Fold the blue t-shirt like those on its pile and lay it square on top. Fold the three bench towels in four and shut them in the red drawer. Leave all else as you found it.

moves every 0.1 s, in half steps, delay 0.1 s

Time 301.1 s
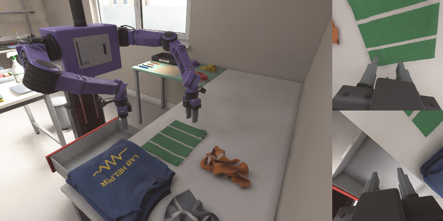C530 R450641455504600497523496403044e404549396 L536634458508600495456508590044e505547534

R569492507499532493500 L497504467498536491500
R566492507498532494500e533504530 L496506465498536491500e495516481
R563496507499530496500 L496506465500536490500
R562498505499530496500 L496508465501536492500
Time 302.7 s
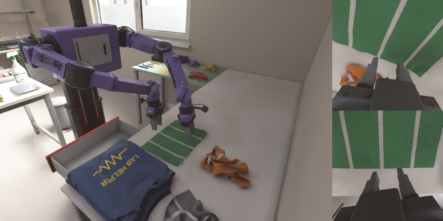C530 R491646457510599492452498413044e422557419 L532645435520597487545503589044e496558515

R526518498500518497500 L494518479502524493500
R519512498500512497500 L496514485501516494500
L499508493500508497500
hold
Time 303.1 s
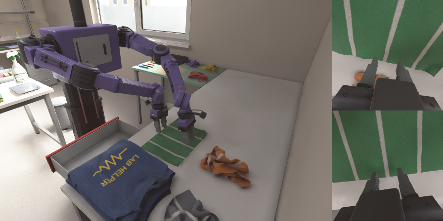C530 R495649457511599492443500418044e424559422 L531648432521597485557500582044e494561512

hold
R500500500
hold
L500500500
R500504503 L500504500
R498508504 L499508498
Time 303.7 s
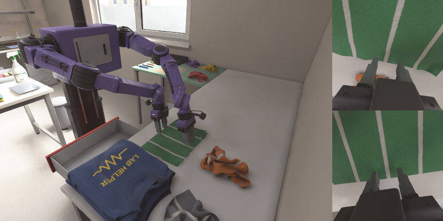C530 R496649457511599492442500418044e424560422 L531648432521597485558500582044e493561512

R496514505500502500500 L499516498
R495516504 L500520497500502500500
R495520504 L500524497
R497520502 L500522497
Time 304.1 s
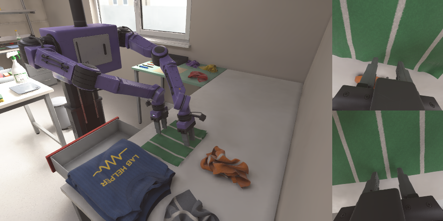C530 R495651458511599492442500419044e424561423 L531651431521597485558500581044e491563510

R497520502 L500520500
R498516501 L500516500
R500514500 L500512500
R500510500 L502510499
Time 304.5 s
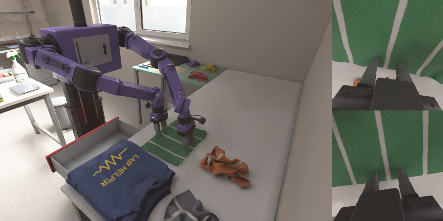C530 R495655458511599492442500419044e424563425 L531655431521597485558500581044e490565509

R500508500 L500508500498500501500
hold
R500504500
R500504500501500502500e497510500
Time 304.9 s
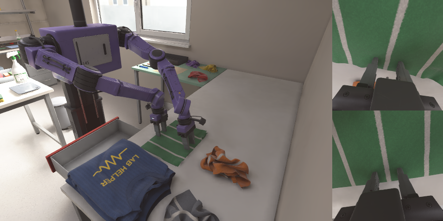C530 R495656458511599492442500419044e424563425 L531655431521597484558500581044e489566509

hold
hold
hold
R500504500500500500492 L500504500500500500492
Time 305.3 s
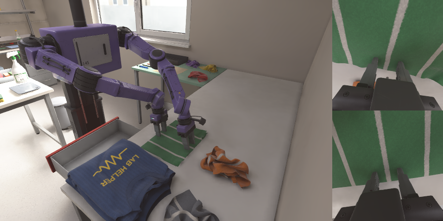C530 R495656458511599492442500419044e424564425 L531655431521597484558500581044e489566509

hold
hold
hold
R500504500500500500494 L500504500500500500494
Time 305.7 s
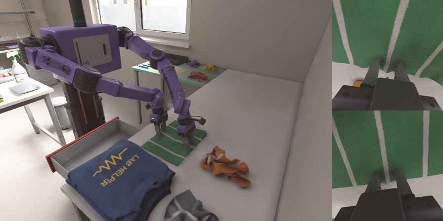C530 R495656458511599492442500419036e424564425 L531655431521596484558500581036e489566509

hold
R500504500500500500494 L500504500500500500493
hold
R500504500500500500493 L500504500500500500494
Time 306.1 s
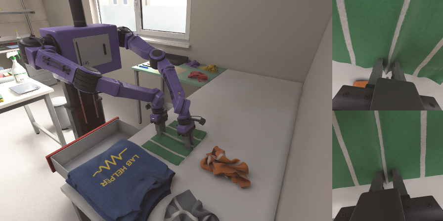C530 R495656458511599492442500419024e424564425 L531655431521596484558500581024e489566509

hold
R500504500502500499494 L500504500500500500493
hold
hold
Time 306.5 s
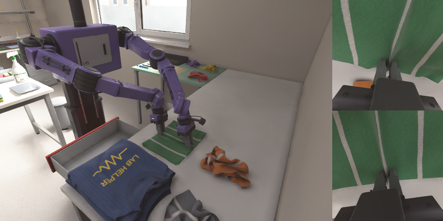C530 R495656458511599492442500418012e423564425 L531655431521596484558500581012e489566509

hold
R500504500500502500495 L501504502501500502496
hold
hold
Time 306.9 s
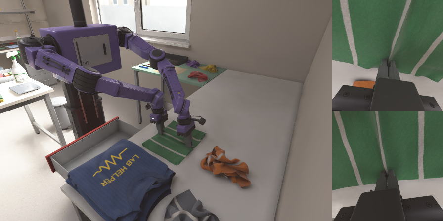C530 R495656458512599492442500419007e424564425 L531655431521597485558500581006e489566508

L500504500500500500500
L500504500500500500495
hold
hold
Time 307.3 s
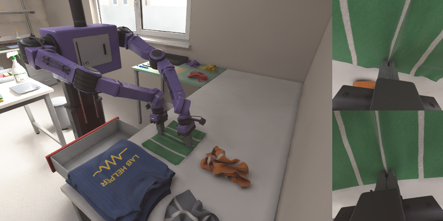C530 R495656458512599492441500419007e424564425 L531655431521597485558500581002e489566508

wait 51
L500504500500500500510
L498504501500500500507
L498504501501500502500
L500504500501500502509
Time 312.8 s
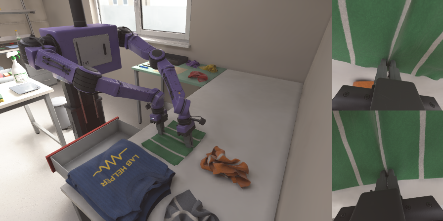C530 R495656458512599492441500419007e424564425 L531655431521597485558500581009e489566509

L500504500502500503500
L500504500502500503508
hold
L500504500501500502509
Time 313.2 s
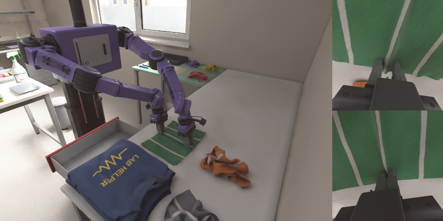C530 R495656458512599492441500419007e424564425 L531655431519597486558500581025e488566507

L500504500502500503500
L501504502502500503509
L501504502502500503500
L500504500502500503503
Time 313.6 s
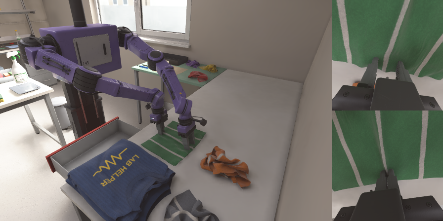C530 R495656458512599492441500419007e424564425 L531655431518597487558500581043e487567506

L500504500502500503500
L501504502504500505500
L502506499504500505500
L500508500505500506500e445518462
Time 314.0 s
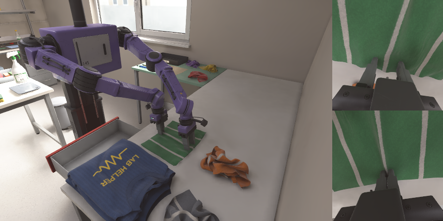C530 R495656458512599492441500419007e424564425 L531656431515598489558500581045e483569503

L497508502e451516467
Le471510482
hold
hold
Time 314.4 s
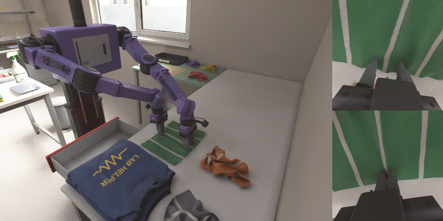C530 R495656458512599492441500419007e424564425 L531656431514599490558500581045e477570499

hold
hold
L500508503501500502492
Le506500508
hold
